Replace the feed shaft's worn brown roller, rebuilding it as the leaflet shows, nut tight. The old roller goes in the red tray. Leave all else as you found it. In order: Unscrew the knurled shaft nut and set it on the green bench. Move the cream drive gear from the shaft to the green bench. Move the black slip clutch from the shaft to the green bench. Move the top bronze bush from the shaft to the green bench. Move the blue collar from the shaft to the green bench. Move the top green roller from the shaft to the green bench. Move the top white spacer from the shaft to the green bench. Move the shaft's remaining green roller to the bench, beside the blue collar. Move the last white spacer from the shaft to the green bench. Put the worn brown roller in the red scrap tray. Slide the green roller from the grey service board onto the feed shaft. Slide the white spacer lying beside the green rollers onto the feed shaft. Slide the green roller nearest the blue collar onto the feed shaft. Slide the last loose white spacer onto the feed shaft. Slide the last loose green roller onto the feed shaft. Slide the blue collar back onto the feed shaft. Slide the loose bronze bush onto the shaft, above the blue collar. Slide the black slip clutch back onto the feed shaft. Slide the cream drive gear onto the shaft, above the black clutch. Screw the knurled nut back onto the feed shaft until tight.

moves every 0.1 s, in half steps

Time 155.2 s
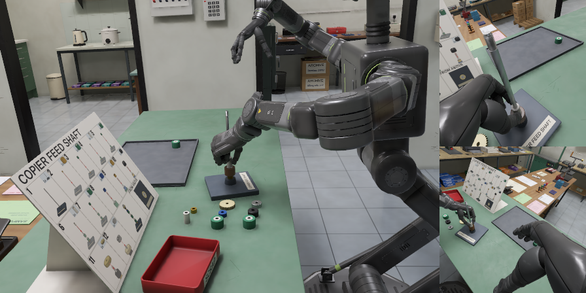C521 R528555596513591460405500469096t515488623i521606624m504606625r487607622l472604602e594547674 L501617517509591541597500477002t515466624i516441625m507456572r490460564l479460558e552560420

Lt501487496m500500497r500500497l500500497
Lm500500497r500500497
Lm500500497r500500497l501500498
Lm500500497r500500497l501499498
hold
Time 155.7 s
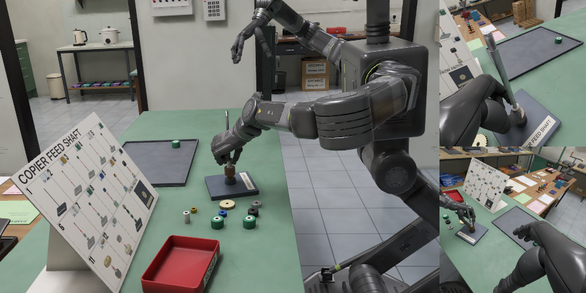C521 R528555596513591460405500469096t515488623i521606624m504606625r487607622l472604602e594547674 L501617517509591541597500477002t515466624i516441625m507456568r490460560l479460554e552560420

L502490498m500500497r500499497l500500498
L502476498m500500497l500500498
L502448498
L500418500t502488496m500500497r499499499l500499499e506460499
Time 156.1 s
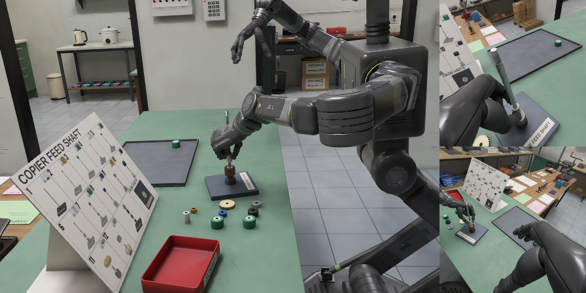C521 R528555596513591460405500469096t515488623i521606624m504606625r487607622l472604602e594547674 L501611517509591541597500478002t515466624i516441625m507456565r490459557l479460552e553558420

L502394500e509452498
L502384500e508452500
L502382498m500499499r500499499l500499499e510456502
L500380498e507456503
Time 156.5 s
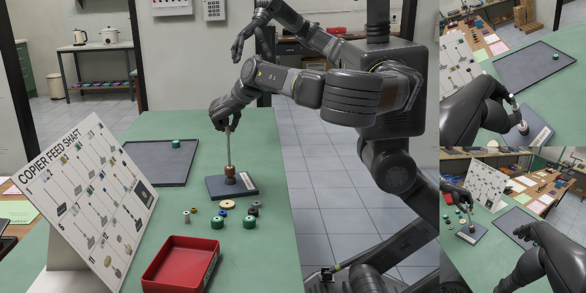C521 R528555596513591460405500469096t515488623i521606624m504606625r487607622l472604602e594547674 L501589517509591541597501478002t515466624i516441625m507455562r490458556l478458551e555549420

L502382498e505458507
L502380500e504454509
L502396490
L505418472
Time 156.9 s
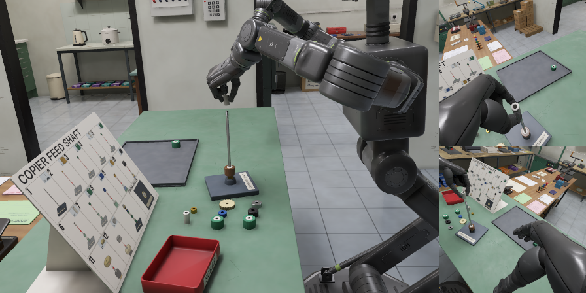C521 R528555596513591460405500469096t515488623i521606624m504606625r487607622l472604602e594547674 L501568516509591541597500478002t516466624i516441625m507455562r490458556l478458551e556541421

L507454442
L509486412
L510518394
L510540392
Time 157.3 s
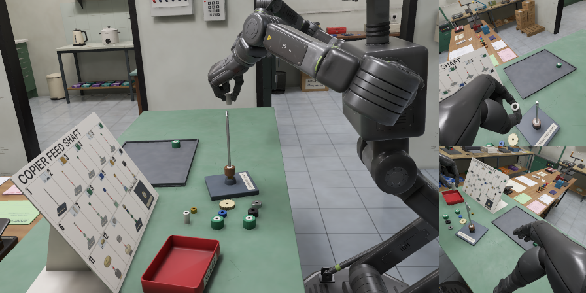C521 R528555596513591460405500469096t515488623i521606624m504606625r487607622l472604602e594547674 L503567500509591541597501478002t516466624i516441625m507455562r490458556l478458551e565545414

L509558400
L507572408
L508582416
L509584418
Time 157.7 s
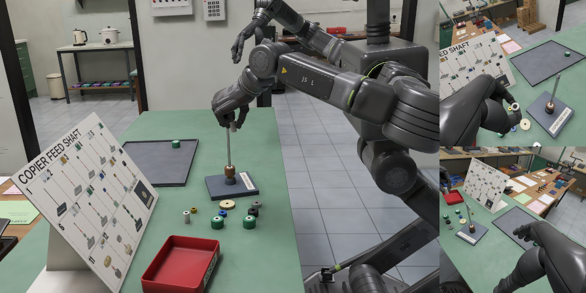C521 R528555596513591460405500469096t515488623i521606624m504606625r487607622l472604602e594547674 L504581482509591541597500477002t516466624i516441625m507455562r490458556l478458551e579556406

L509586418
L507584418
L507584420
L507584420
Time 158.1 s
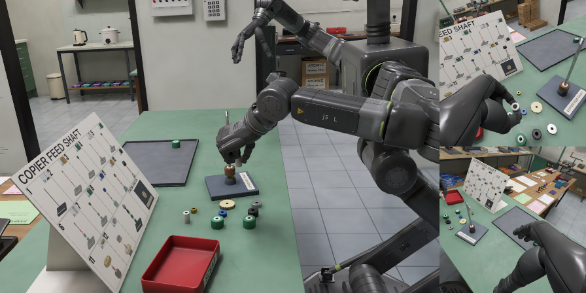C521 R528555596513591460405500469096t515488623i521606624m504606625r487607622l472604602e594547674 L506595468509591541597500477002t516466624i516441625m507455562r490458556l478458551e592562403

L507586422
L506588426
L504596438
Re500500502 L503606454e508510500
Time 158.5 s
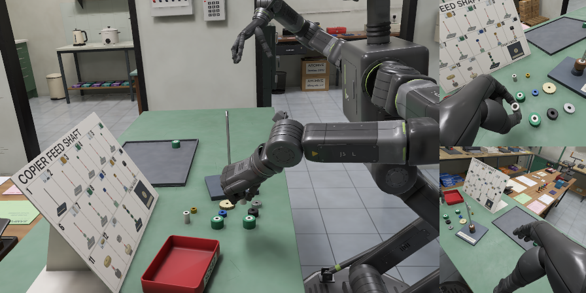C521 R528555596513591460405500469096t515488623i521606624m504606625r487607622l472604602e594547674 L507616453509591541597500477002t516466624i516441625m507455562r490458556l478458551e599564403

L503602474
L500590490
L500568498
L500544500
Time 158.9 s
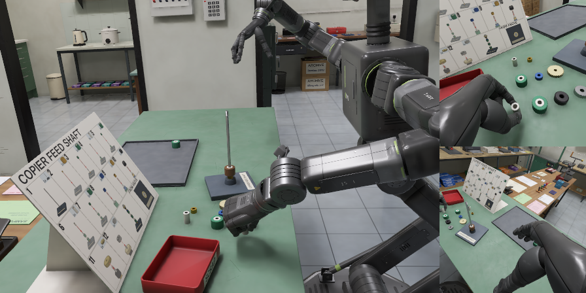C521 R528555596513591460405500469096t515488623i521606624m504606625r487607622l472604602e594547674 L507632450509591541597500477002t516466624i516441625m507455562r490458556l478458551e597565403

L500520500t500494498i501506498
L500508502t500501500i500501500
Li500499500
Lt500501500i500498500
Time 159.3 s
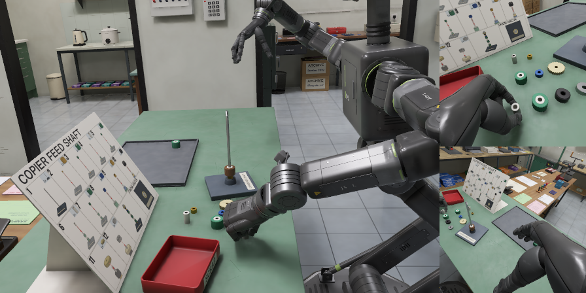C521 R528555596513591460405500469096t515488623i521606624m504606625r487607622l472604602e594547674 L507634450509591541597500477005t515468624i516440625m507455562r490458556l478458551e596565403

Lt500501500i500498500
Lt500502500i499497500
Lt500505500i499495500m500501504r500500503l500501503
Lr500501504
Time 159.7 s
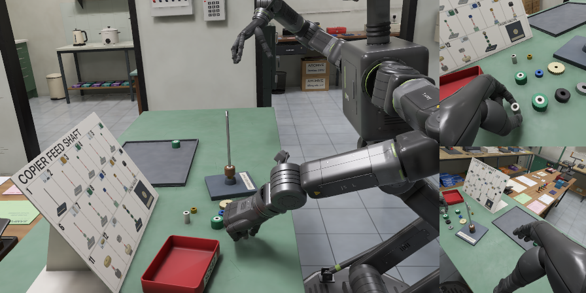C521 R528555596513591460405500469096t515488623i521606624m504606625r487607622l472604602e594547674 L507634450509591541597500477010t515471624i515435625m507456564r490458558l478459552e596565403

Li500497500m500501508r500503505l501502506
Lt500502500m499500504r500501506l500501503
Ll500500503
Lm500500502r500499503l500500502
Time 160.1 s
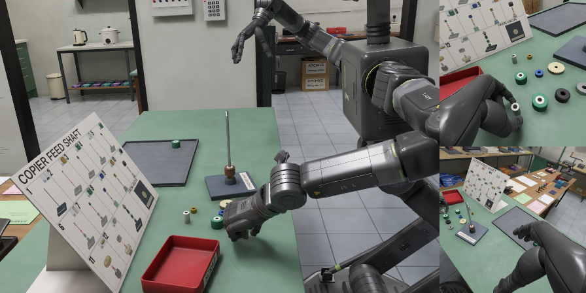C521 R528555596513591460405500469096t515488623i521606624m504606625r487607622l472604602e594547674 L507634450509591541597500477013t515473624i515433625m506456569r490460564l478460557e596565403

Lm500500502r500500502
Lm500500502
Lm500500502l501500501
Lm500500502
Lm500500502l500501501
Lm500500502l500501501
hold
L500496502
hold
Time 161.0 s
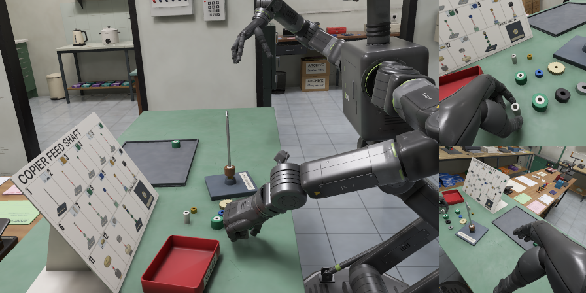C521 R528555596513591460405500469096t515488623i521606624m504606625r487607622l472604602e594547674 L507634450509591541597500477013t515473624i515433625m507457574r490460566l478461560e596565403

hold
hold
L500486502
L500470502t500504500i500496500
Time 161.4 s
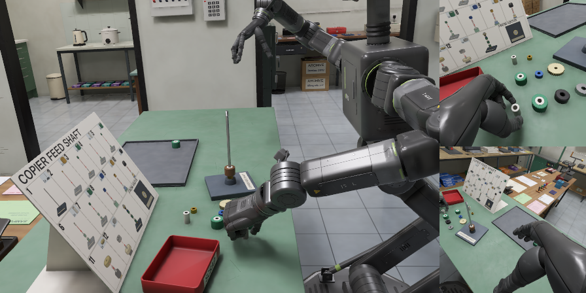C521 R528555596513591460405500469096t515488623i521606624m504606625r487607622l472604602e594547674 L507633450509591541597500477013t515473624i515433625m507457574r490460566l478461560e596565403

L498448510t500508500i500492500
L498440522
L493452549
L488474575
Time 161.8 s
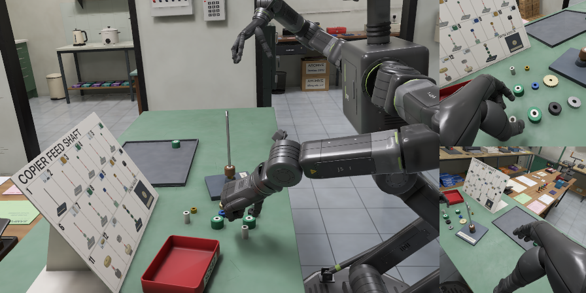C521 R528555596513591460405500469096t515488623i521606624m504606625r487607622l472604602e594547674 L506623456509591541597500478025t515481624i515425625m506457574r490460566l478461560e597564403

L483490599
L484498607
L485500611
L483500611e419486517
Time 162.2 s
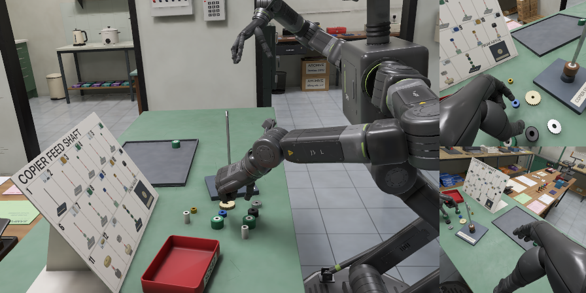C521 R528555596513591460405500469096t515488623i521606624m504606625r487607622l472604602e594547674 L503623476509591541597500477025t515481624i515425625m506457574r490460566l478461560e585563404

L483498611e412482526
L483498609
L486500607
L485500599
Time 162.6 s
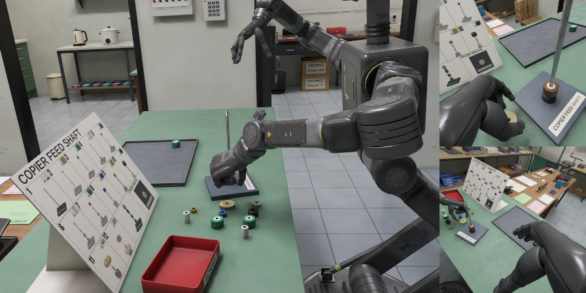C521 R528555596513591460405500469096t515488623i521606624m504606625r487607622l472604602e594547674 L500623497509591541597500477025t515481624i515425625m506457574r490460566l478461560e568560410

L489498577
L492498551
L497498524
hold
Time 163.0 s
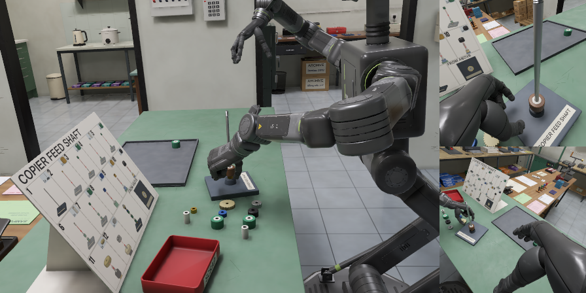C521 R528555596513591460405500469096t515488623i521606624m504606625r487607622l472604602e594547674 L498623506509591541597500477025t515481624i515425625m506457574r490460566l478461560e558561416

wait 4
L502498498
hold
hold
hold
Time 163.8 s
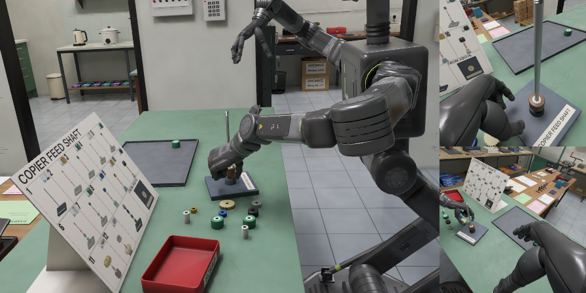C521 R528555596513591460405500469096t515488623i521606624m504606625r487607622l472604602e594547674 L498623506509591541597500477025t515481624i515425625m506457574r490460566l478461560e559561416

L503500515
L509500530
L511502547
L512502553e465502524
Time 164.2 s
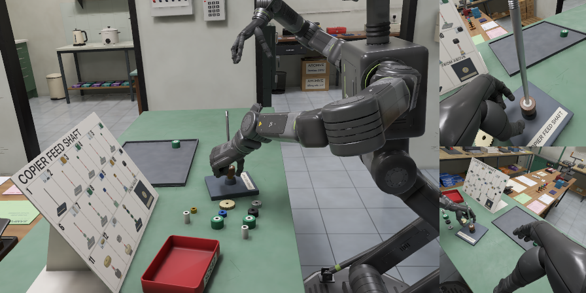C521 R528555596513591460405500469096t515488623i521606624m504606625r487607622l472604602e594547674 L500624512509591541597500477025t515481624i515425625m506457574r490460566l478461560e556561418

L510500543e469500525
L507498526
L504498511
hold
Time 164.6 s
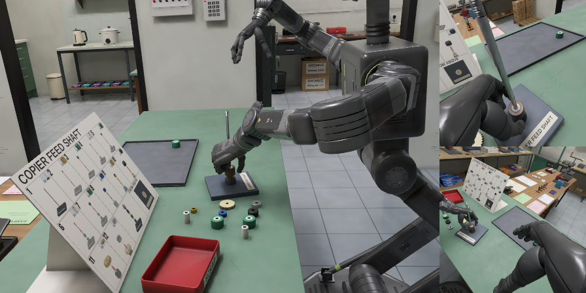C521 R528555596513591460405500469096t515488623i521606624m504606625r487607622l472604602e594547674 L501624517509591541597500478025t515481624i515425625m506457574r490460566l478461560e551561421

hold
Lt500498500i500502500
Lt500492500i500508500
Lt500499500i500501500
Lt500495499i500505499m500500499r500500499l500500499
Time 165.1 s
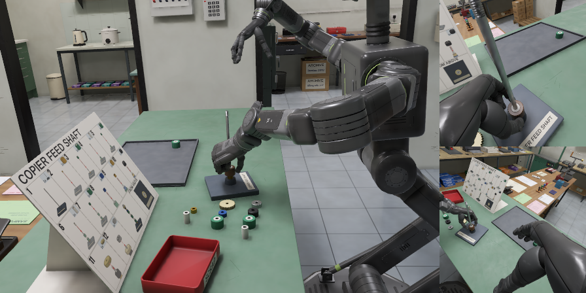C521 R528555596513591460405500469096t515488623i521606624m504606625r487607622l472604602e594547674 L501624517509591541597500477019t515477624i515429625m506457574r490460566l478461560e551561421

Lt500498500i500503500m499500500r500500501l501500500
hold
Lt500502501i500498501m500500501r500500501
Lt500497500i500504499m501500500r500500499l500500499
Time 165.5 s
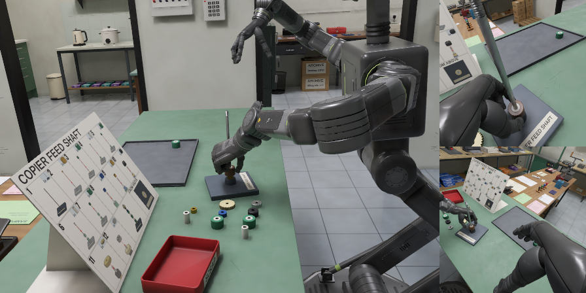C521 R528555596513591460405500469096t515488623i521606624m504606625r487607622l472604602e594547674 L501624517509591541597500477018t515477624i515430626m506457574r490460566l479461560e551561421

Lt501489498i501511497m500500497r500500497l500500498
Lt501485497i501515496l500500497
Li502513497m500500497r500500497
Li502513497m500500497r500500497l501499497
